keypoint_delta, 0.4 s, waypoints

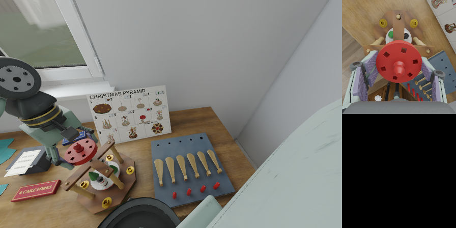R -287 333 186, 1 100 0, 44 0 90, 80. Base. Head -35 43. Camera 597, 0 68 73, 100 0 0

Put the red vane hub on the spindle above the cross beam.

R500509500503500507497500493 B500500500
